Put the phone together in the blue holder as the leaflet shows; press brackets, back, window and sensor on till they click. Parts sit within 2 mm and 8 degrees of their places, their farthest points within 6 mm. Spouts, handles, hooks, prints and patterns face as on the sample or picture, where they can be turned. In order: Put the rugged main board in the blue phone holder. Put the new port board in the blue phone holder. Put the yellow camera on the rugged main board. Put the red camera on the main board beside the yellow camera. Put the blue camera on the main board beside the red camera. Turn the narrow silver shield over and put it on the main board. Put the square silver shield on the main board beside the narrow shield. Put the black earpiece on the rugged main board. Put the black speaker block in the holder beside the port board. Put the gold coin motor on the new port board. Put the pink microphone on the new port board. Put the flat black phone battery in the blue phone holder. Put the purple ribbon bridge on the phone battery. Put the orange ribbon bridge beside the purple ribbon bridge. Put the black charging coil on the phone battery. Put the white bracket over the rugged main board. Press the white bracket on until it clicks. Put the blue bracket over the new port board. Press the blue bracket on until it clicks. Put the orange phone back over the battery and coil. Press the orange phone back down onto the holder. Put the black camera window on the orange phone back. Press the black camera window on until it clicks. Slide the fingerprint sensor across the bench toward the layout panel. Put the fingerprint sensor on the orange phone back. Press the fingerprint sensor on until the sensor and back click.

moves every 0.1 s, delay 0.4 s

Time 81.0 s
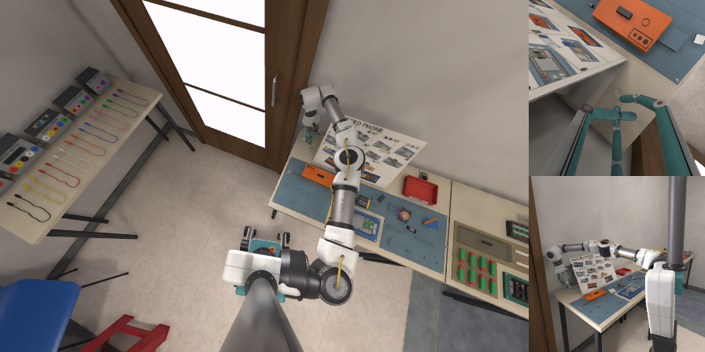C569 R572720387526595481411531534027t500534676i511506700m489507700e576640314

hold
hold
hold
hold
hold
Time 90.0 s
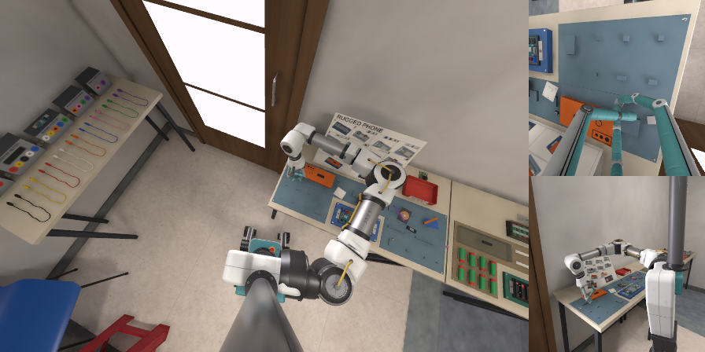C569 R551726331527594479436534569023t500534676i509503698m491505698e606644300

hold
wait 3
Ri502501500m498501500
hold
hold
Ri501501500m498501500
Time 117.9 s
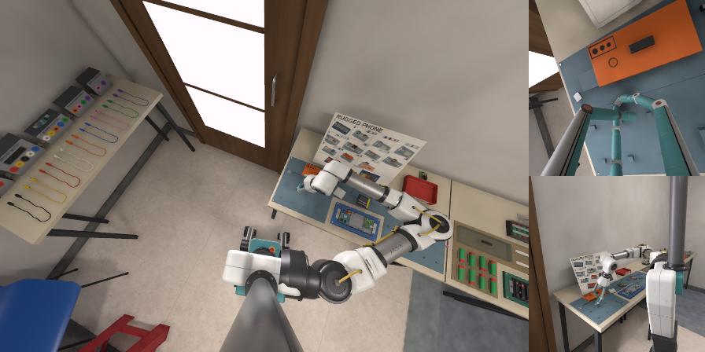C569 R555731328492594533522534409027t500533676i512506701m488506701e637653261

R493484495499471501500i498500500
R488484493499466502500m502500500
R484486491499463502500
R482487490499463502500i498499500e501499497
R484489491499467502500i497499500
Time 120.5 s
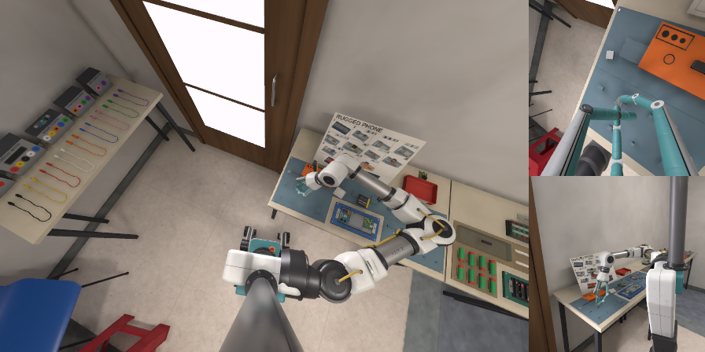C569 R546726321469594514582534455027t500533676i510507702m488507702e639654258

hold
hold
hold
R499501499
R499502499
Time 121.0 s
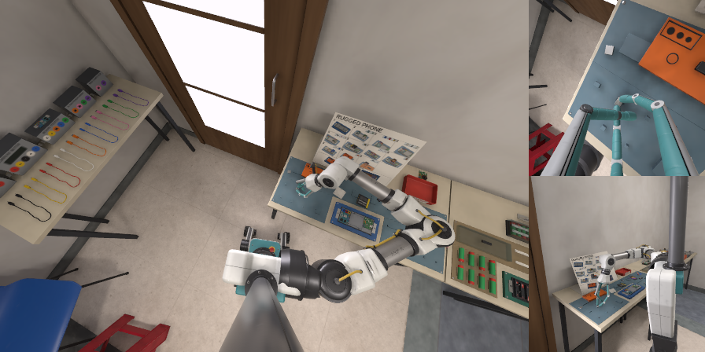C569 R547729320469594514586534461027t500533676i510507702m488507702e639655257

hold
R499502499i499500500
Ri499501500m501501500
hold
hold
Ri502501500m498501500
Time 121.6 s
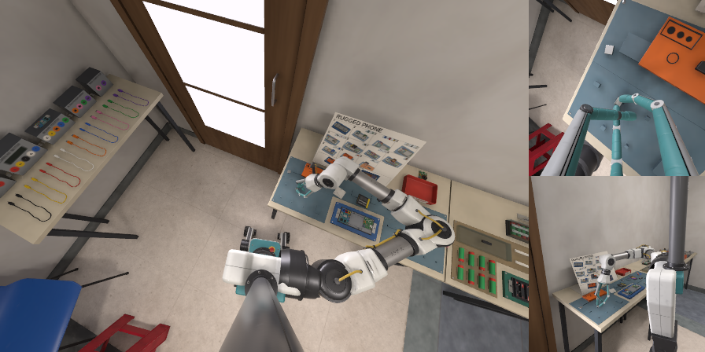C569 R547729320469594514586534461026t500533676i510505702m488506701e639655257

hold
Ri502501500m498501500
Ri501502500m498502500
Ri501503500m499503500
Ri501504500m499503500
Ri501504500m498503500
Ri502502500m497502500
Ri504501501m498500501
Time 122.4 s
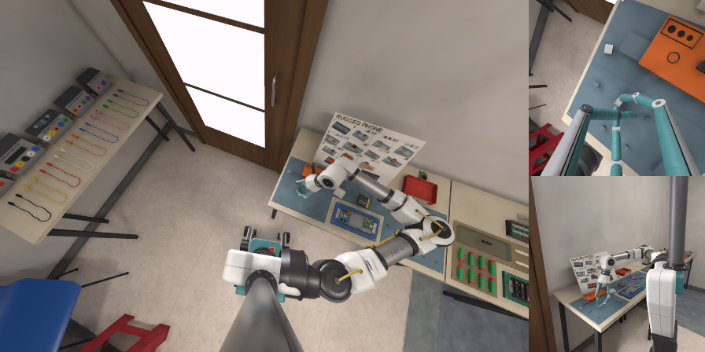C569 R547730320469594514586533461029t500533676i512506701m486507701e639656257

Ri503500500m498500500
Rm498501500
Ri502501499
Rm498501499
Rm498501499
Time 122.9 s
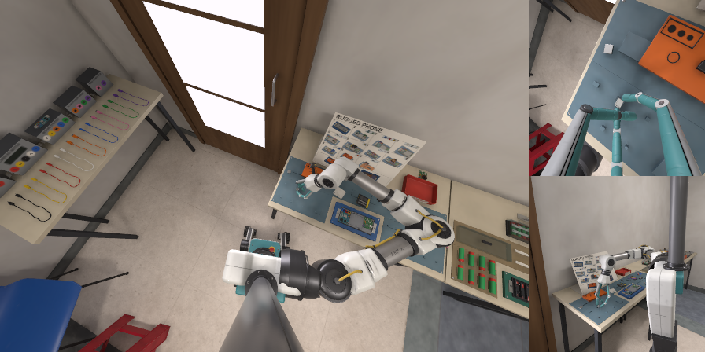C569 R547730320469594514586533461036t500533676i516510702m482510702e639656257

R498499500500500498500i502501499m499501499
R497499500498499495500m501500499
R496499501497499492500i501500499
R495500501495499489500
R495500501495500486500
R494500501494500484500e479489541
R493500501493499483500e475487544
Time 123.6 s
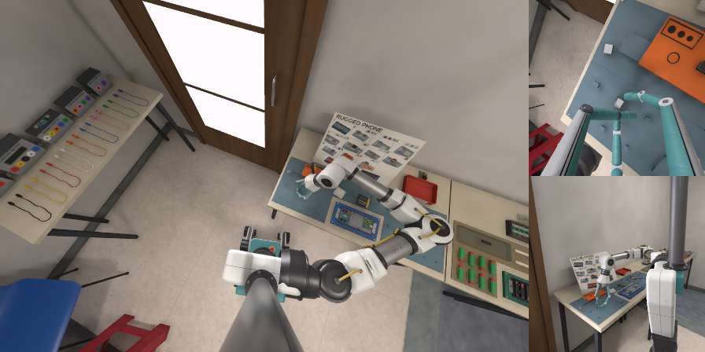C569 R547730320472595513587531461040t500533676i520511700m480511700e638655258

R493501501493499482500
R493501501492499480500
R492501501492499479500
R492502502492499479500
R492502502492499478500
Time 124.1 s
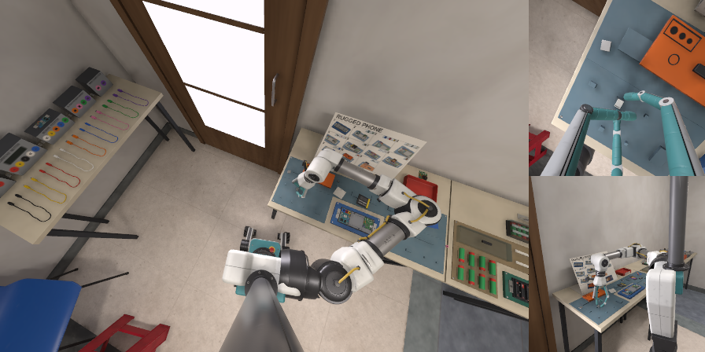C569 R546731320491599504591510460039t500533676i520511700m481511700e631652273

R493503501491499478500
R493503501491499478500
R493503501492499479500e450494535
R493503501492499479500e449488532
R493503501493499480500e449484528
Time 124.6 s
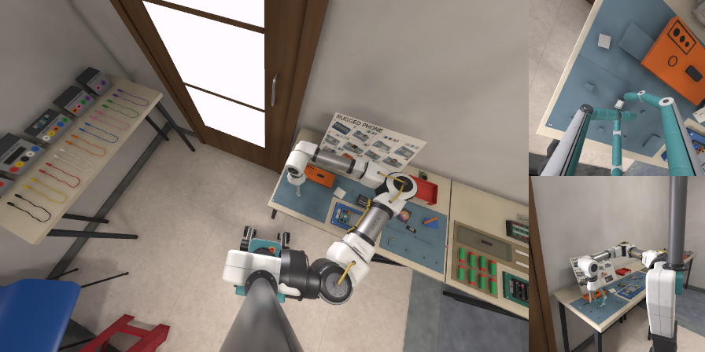C569 R546732320519598493590480462039t500533676i520511700m481511700e616648292

R494504501493500481500e447483525
R495504501493500482500e449484521
R496504500494500484500e452485517
R497503500495499486500e459489513
R497503500495499488500
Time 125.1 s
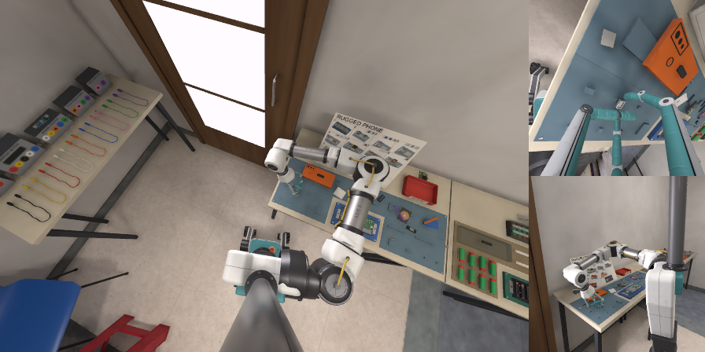C569 R545733320546587482580450467039t500533676i520511700m481511700e595644307

R498502500496499491500
R498501500498500494500
hold
hold
hold
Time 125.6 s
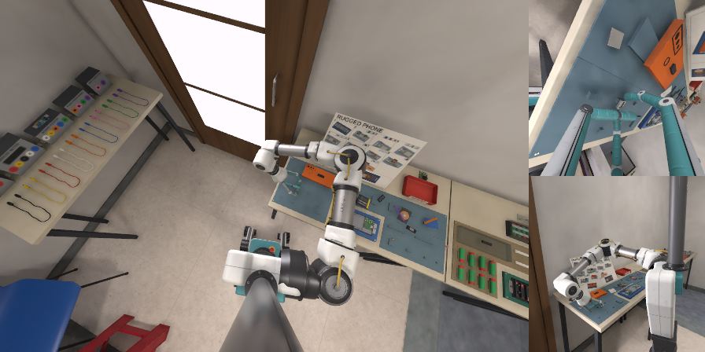C569 R546734320563574475568432472039t500533676i520511700m481511700e577639314

R499498499
R500498499499500500500
hold
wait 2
Ri498499501m502499501
hold
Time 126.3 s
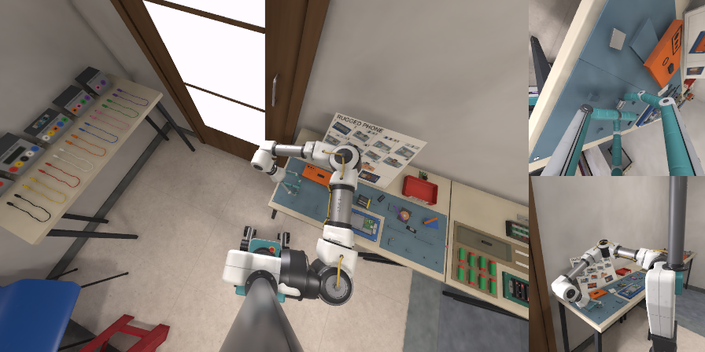C569 R546734319566571474566429473039t500533676i520511700m481511700e574640315

Ri498499500m502498500
Ri496498500m504498500
hold
Ri497498500m504498500
Ri496498499m504498499
Ri496498499m504497499
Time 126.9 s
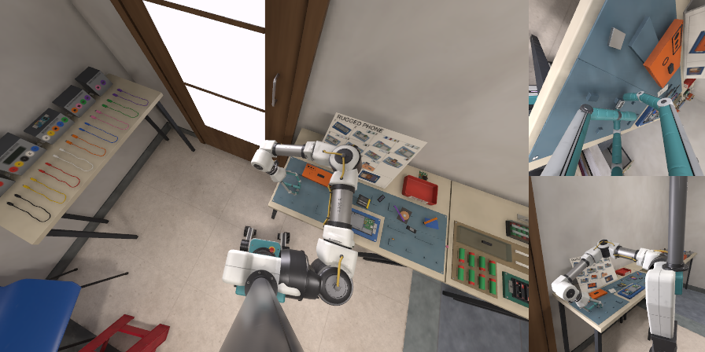C569 R546734319566571474566429474037t500533676i518510700m482510701e574640315

Ri495498499m504497499
Rm505498499
Ri494499499
Rm505500499
hold
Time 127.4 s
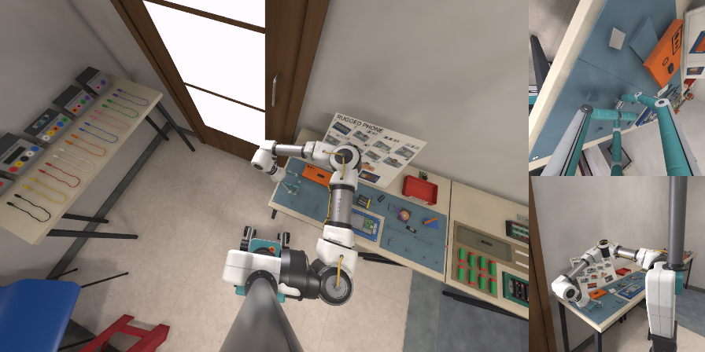C569 R546734319566571474566429474031t500533676i514508700m486508700e574640315

Ri496499499
R499498499501500501500
R499497499502500503500
R500495499503500508500
R501493499505500513500
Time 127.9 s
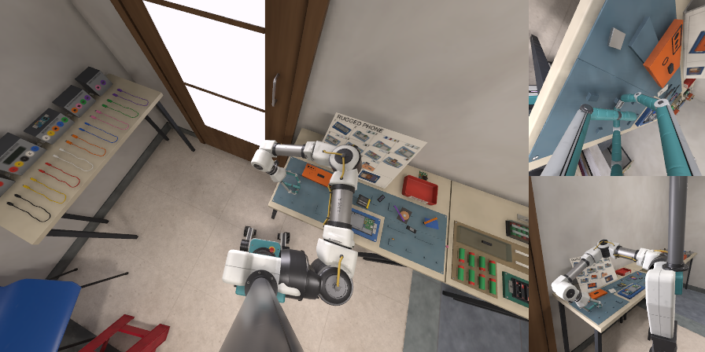C569 R546733320566571474566429474030t500533676i514508701m487507701e574640315

R503492499507500518500
R504492498508500521500
R504492498509500523500
R504492498509500523500
R504492498509500523500
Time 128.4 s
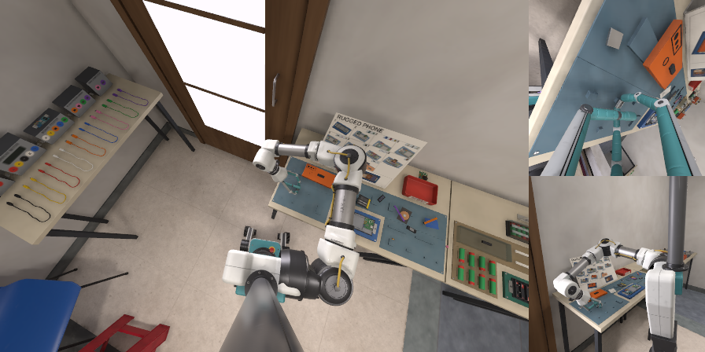C569 R546733319560576476571435472030t500533676i514507701m487507701e579638314

R504493497509500523500
R504494497509501523500
R504494497509501523500e556508454
R505495498509500523500e554510450
R505495498509500523500
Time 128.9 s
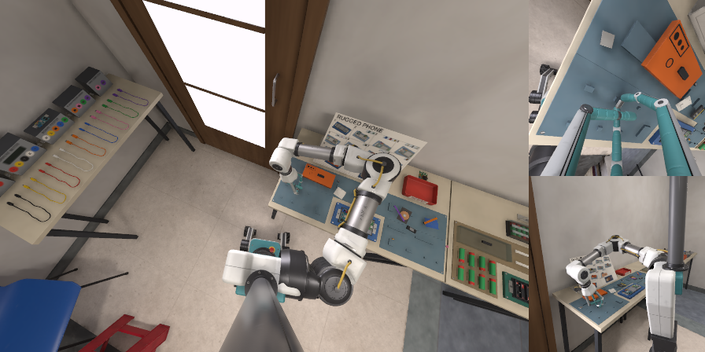C569 R546731320535593486586463466030t500533676i514507701m487507701e600635303

R505496497509500523500
R505497497509500524500
R505498497509500524500
R505498497509500524500
R505499497509500523500
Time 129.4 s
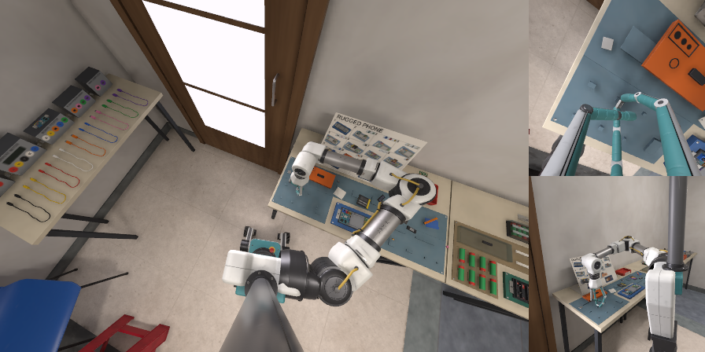C569 R546730320503600499593496463030t500533676i514507701m487507701e622637285

R506499497509501523500
R506500497509501523500
R506501497509501523500
R505502498509500522500
R505502499509500521500
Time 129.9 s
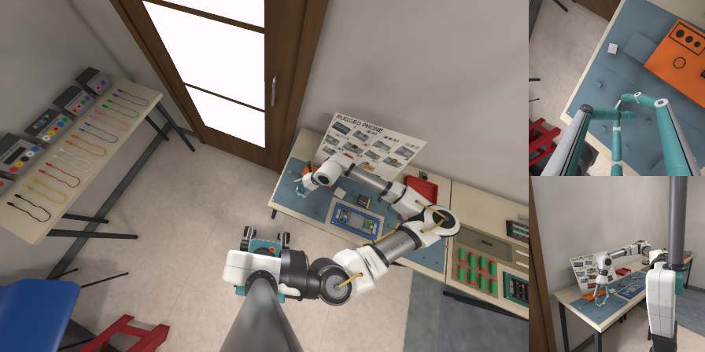C569 R545729320471595511588531465030t500533676i514507701m487507701e637647261

R504501499508501517500
R503501499506501513500
R502500499504501508500
hold
R499499500501500502500
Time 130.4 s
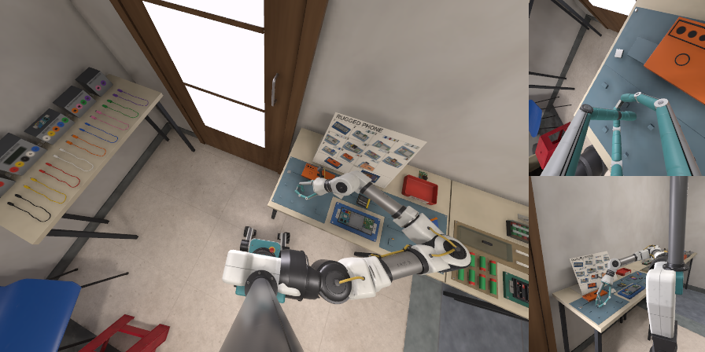C569 R545729320443579521574561470030t500533676i514507701m487507701e644655239

hold
R498499499
hold
hold
R499500499
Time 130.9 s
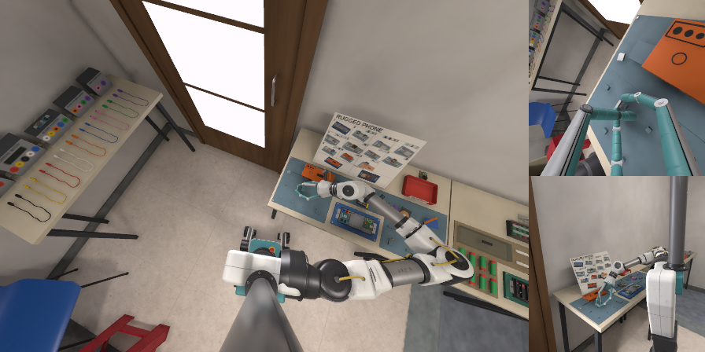C569 R546729321434571526565571473030t500533676i514507701m487507701e644657231

R499501500
R499501500
hold
hold
hold
Ri502501500m498501500
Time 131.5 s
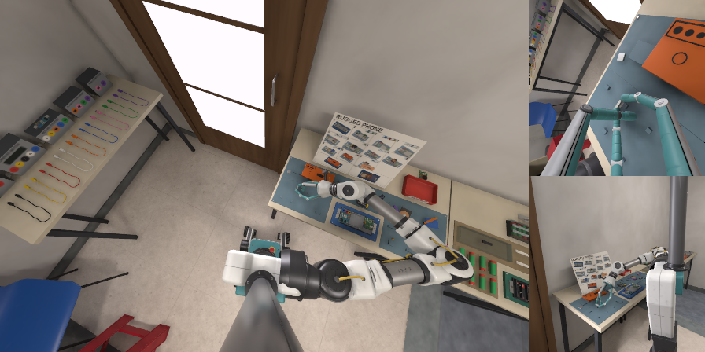C569 R546729321434570526565571473030t500533676i514507701m487507701e644657231

hold
R499499499
Ri502501500m498501500
hold
Ri501502499m498501499
Ri501502499m498501499
hold
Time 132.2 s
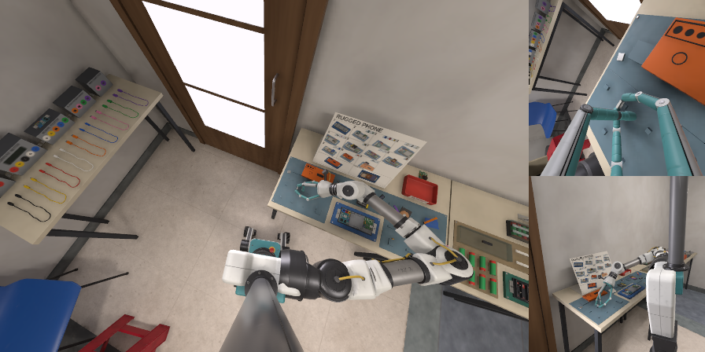C569 R546729321434571526565571473034t500533676i517509701m484509701e644657232

Ri502501500m498501500
Rm499501500
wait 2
R497498499499500496500
R496498500497500493500
R495497500496500489500
R495497501495500487500e497491524
R495497501494500485500e495486531
R494497501494500483500e493486536
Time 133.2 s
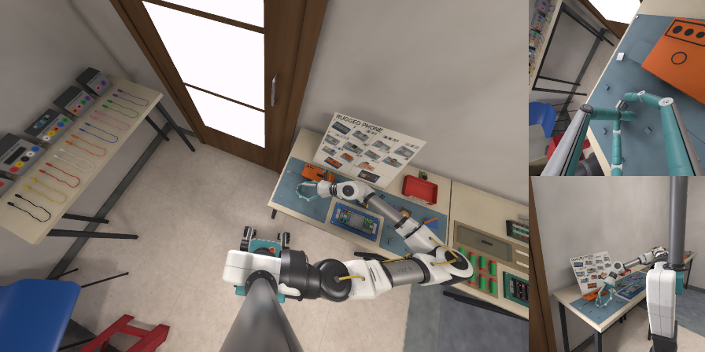C569 R546730321435571526566570473039t500533676i519511700m481511700e644657232

R494497502493500482500e491486540
R494497502493500480500e488485545
R494497502492500479500e484482550
R493498502492500478500e480480554
R493498503492500477500e473478558
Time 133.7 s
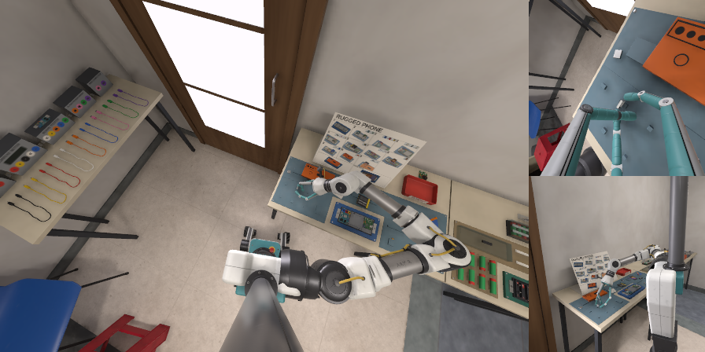C569 R545730321448583521577556469039t500533676i519511700m481511700e643653243

R492498502492500477500
R493498502491500476500
R492499502491500476500
R493500502491500475500
R492501502491500475500
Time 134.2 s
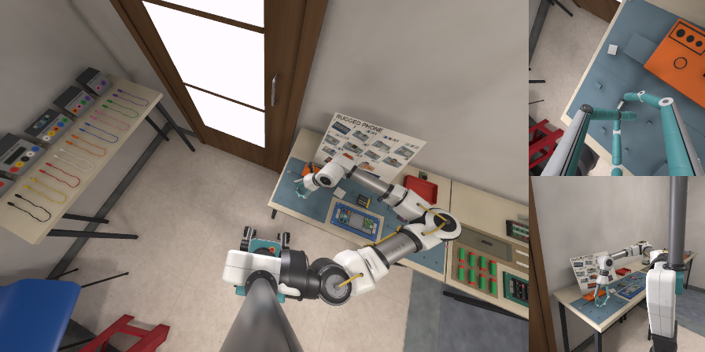C569 R545730321473596511589529464039t500533676i519511700m481511700e636646263

R492501502491500476500
R493502502491500476500e446487546
R493502501492500477500
R494502501492499477500
R494502501492499478500
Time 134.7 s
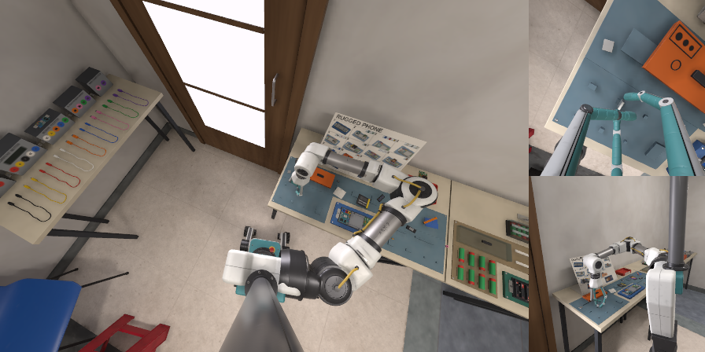C569 R545731321506600498593494463039t500533676i519511700m481511700e619638287

R494502501492500479500
R494502501493500481500
R495503500494500482500
R496503500494500483500
R497503500494500484500
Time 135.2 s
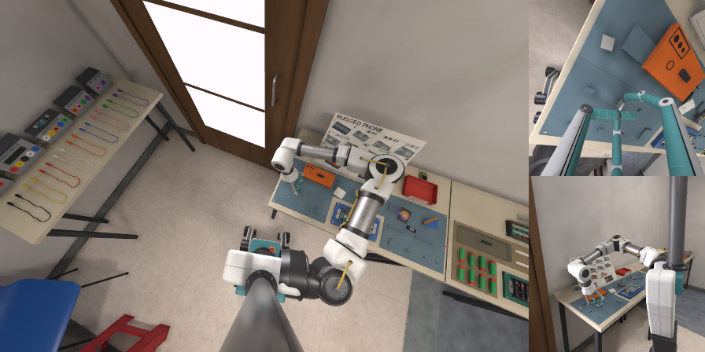C569 R545732321537592486586461466039t500533676i519511700m481511700e598635305

R497502500495500486500e465505512
R497502500496499488500
R497500500497499492500e477499506
R498500499
hold
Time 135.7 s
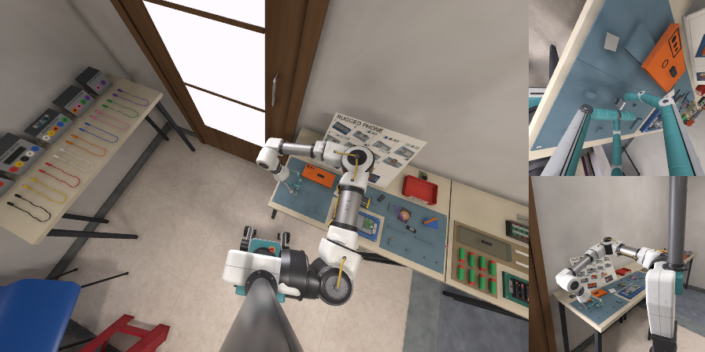C569 R546732321558578477573438471039t500533676i519511700m481511700e580638313

hold
hold
hold
Ri498499501m502499501
hold
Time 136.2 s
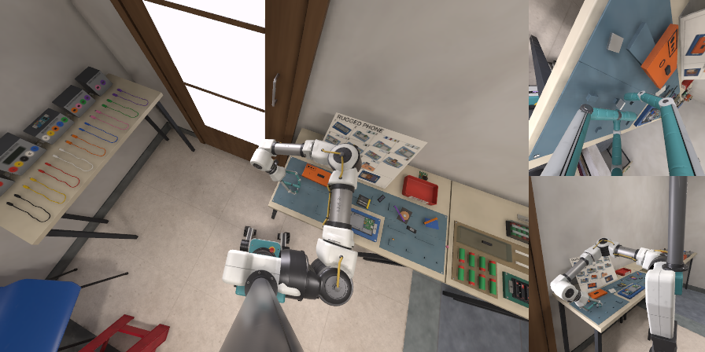C569 R546732321566570474566429474039t500533676i519511700m481511700e572638315

Ri497498500m503499500
Ri496498499m504498499
Ri496498499m504498499
Ri497498500m503498500
Ri497498500m503498500
Ri496498500
Ri495498499m504497499
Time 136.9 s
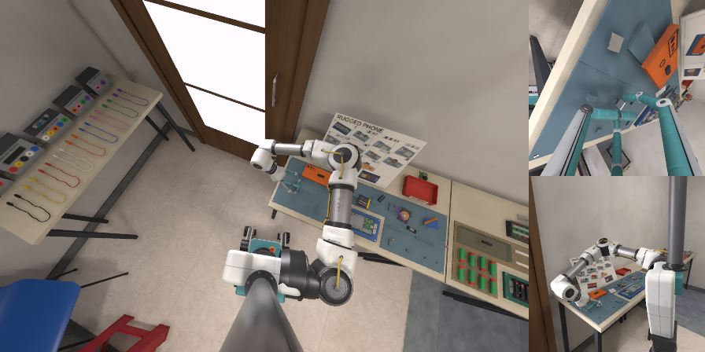C569 R546732321566570474566429474033t500533676i515509700m485509700e572638315

Rm505498499
hold
Ri495499499
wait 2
R499498499501500502500
R500497499503500505500
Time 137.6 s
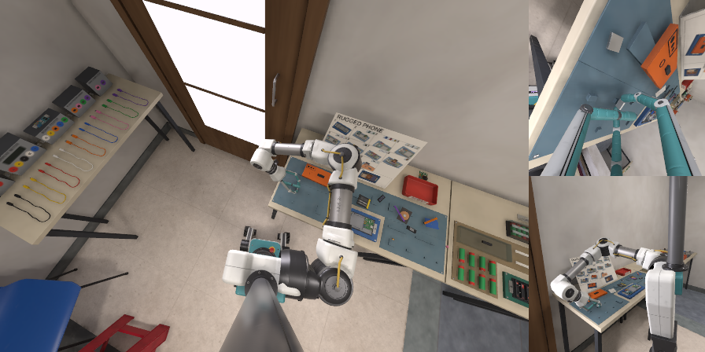C569 R546732321566570474566429474030t500533676i514508701m486507700e572638315

R501495499505501511500
R503494498506501516500
R504493498507501520500
R504492497508500522500
R503493497509500523500
R503493497509500523500
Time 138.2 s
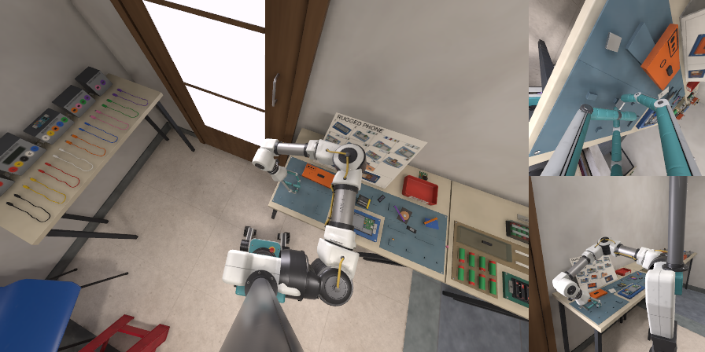C569 R546732320561576477570435472030t500533676i514508701m486507701e576636314

R504494497509500523500
R505494497509500523500
R505495497509500523500
R505496496509500523500
R504497496509500523500e554514449
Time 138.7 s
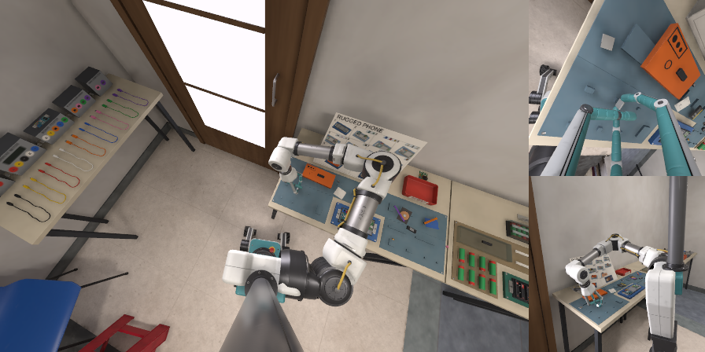C569 R546731321535593487586463466030t500533676i514508701m486507701e597632305

R505497497509500523500e552518445
R505497497509500523500e547520443
R505498496508500524500e546523438
R505499496509500524500
R505500496509500524500
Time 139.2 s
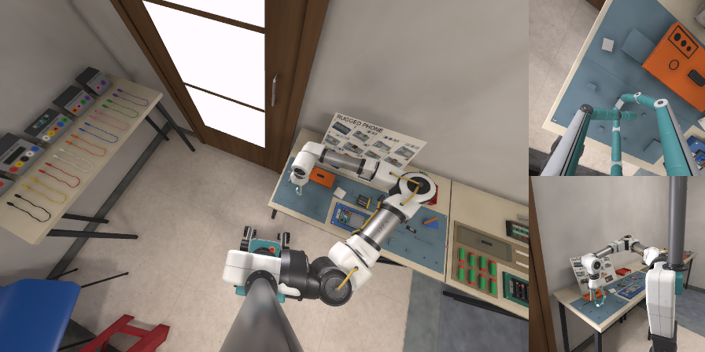C569 R546730321504600499593496463030t500533676i514508701m486507701e619636287

R506500497509500523500
R506501497509500523500
R506502497509501523500
R506503497509501523500
R505502497509501522500
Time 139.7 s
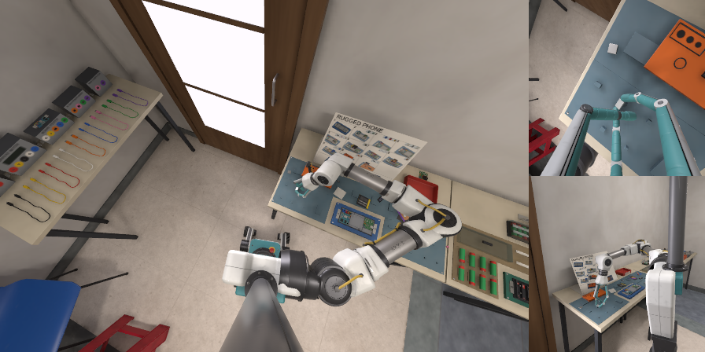C569 R545729320471595511589531465030t500533676i514508701m486507701e636644264

R505503498508500519500
R504502499506500515500
R503502499505500510500
R501500499503501506500
R499500499
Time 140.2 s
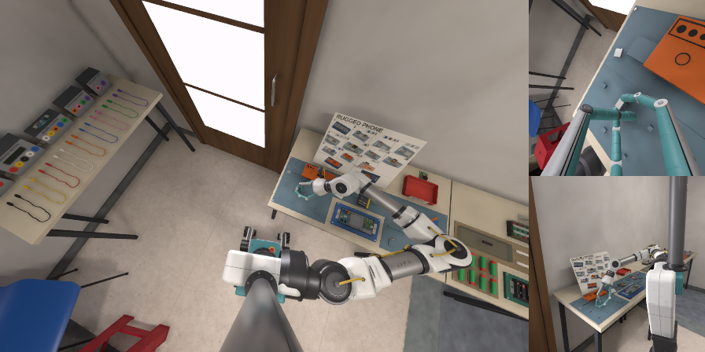C569 R545730320444580522574561470030t500533676i514508701m486507701e643653240

hold
hold
hold
hold
hold
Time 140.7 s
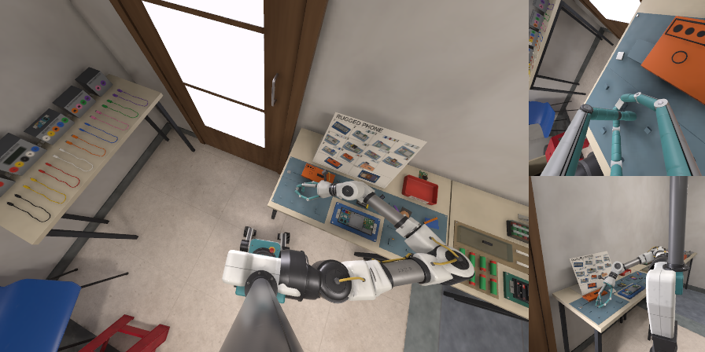C569 R546730320435571526566570474030t500533676i514508701m486507701e644656232

R499499500
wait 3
Ri502501500m498501500
hold
hold
Ri502501500m498501500
hold
Rm499502500
Ri502501499m499502499
Rm499502499
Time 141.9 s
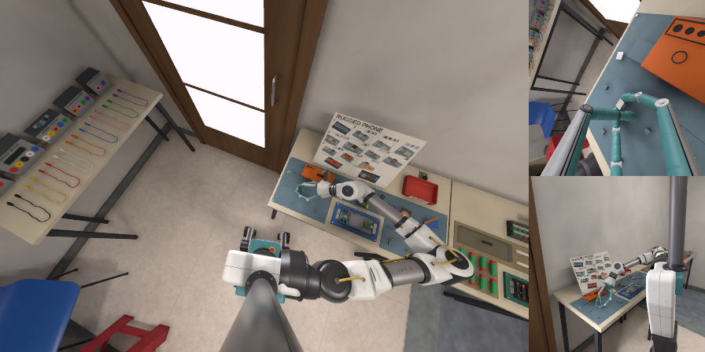C569 R546730320435571526566570473033t500533676i516509701m484508701e644657232

Ri502501499m498501499
Rm498501500
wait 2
R499494499
R499489499
R499485499
R498485499
R498489499
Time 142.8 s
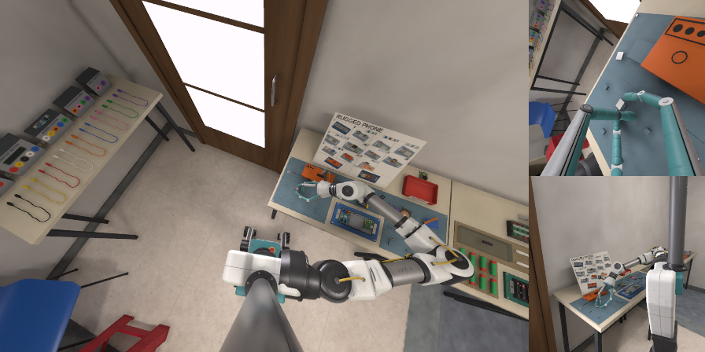C569 R546730320435571526566570473039t500533676i519511700m481511700e644657232

hold
hold
R499498499
hold
hold
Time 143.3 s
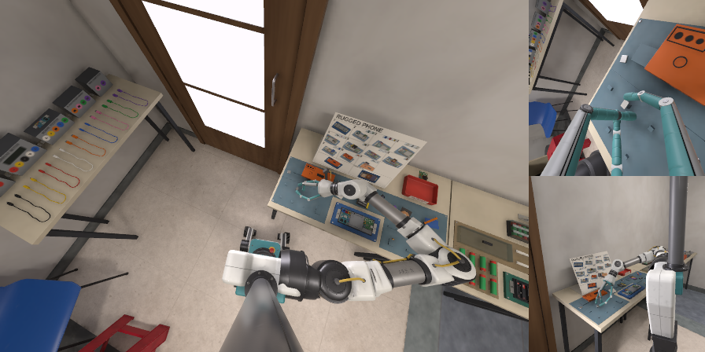C569 R546725320435571526566570473039t500533676i519511700m481511700e645656231

R498498499499501498500t500456513i513508485m487507485
R497497499497503496500t500436498i508505470m492505470
R496496499494506492500t500450485i504503472m496503472
R496495499491509488500t500483483i495498485m504498485e497489521
R495494500488512485500t500505493i492495496m508495496e496485530
R495493501487514482500t500506499i491494499m509494499e493480540
R495494501487515481500t500505500i496497500m505497500
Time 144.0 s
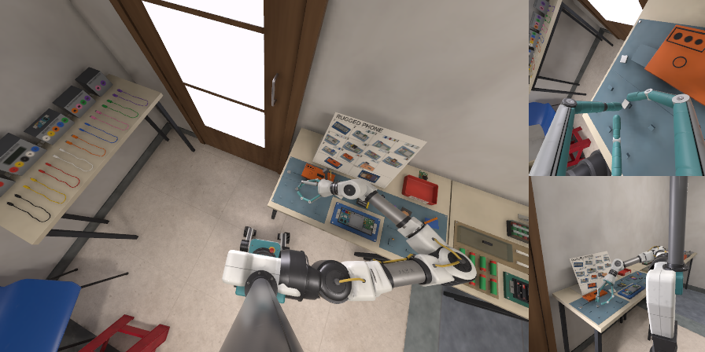C569 R546725320436572526567569472033t500490684i526515683m475514683e644655231

R496493502487516481500t500505500i497499500m503498500
R496493501487516481500t500502499i497499499m503499499
R496493502486516481500t500508495i489494494m511494494
R495494502486516481500t500502499i498498499m503499499
R495495502486515481500t500500502i503502502m497502502
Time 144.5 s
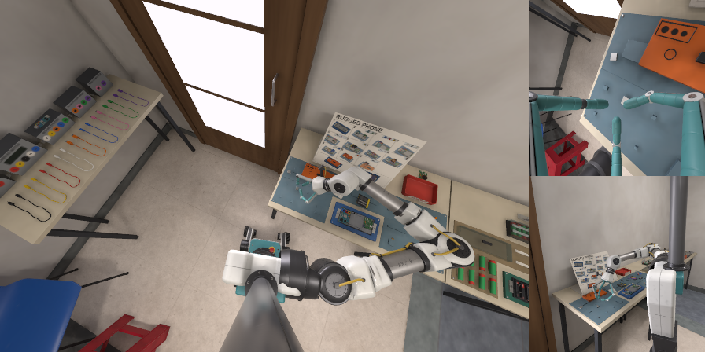C569 R546725320455587522572550452027t500478667i516509667m484509667e643650245

R495495502487514482500
R496497502489513483500e470480544
R497501501491510487500e477486532
R498507500494507491500
R499513500
